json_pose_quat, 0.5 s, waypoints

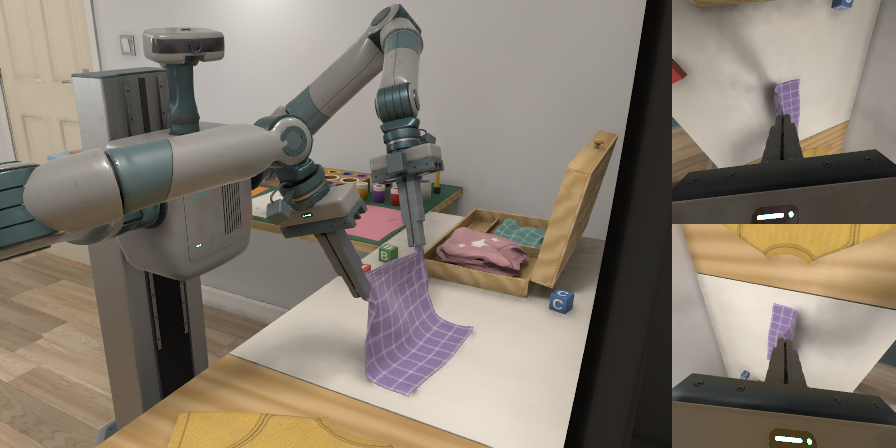R 582 -182 156, 32 30 -90, -95 4 -32, 2. L 579 37 160, 33 -31 -89, 94 1 34, 2. Base. Camera 980 -897 549, -49 80 -33, 85 52 -1
{"right": {"position": [0.582, -0.182, 0.156], "rotation": [0.225, -0.691, 0.686, -0.005], "gripper": 0.002}, "left": {"position": [0.579, 0.037, 0.160], "rotation": [0.231, 0.702, 0.674, 0.010], "gripper": 0.002}, "base": [0.000, 0.000, 0.000]}

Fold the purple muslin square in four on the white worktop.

{"right": {"position": [0.526, -0.183, 0.113], "rotation": [0.200, -0.695, 0.691, 0.021], "gripper": 0.000}, "left": {"position": [0.524, 0.037, 0.117], "rotation": [0.203, 0.719, 0.664, -0.010], "gripper": 0.000}}
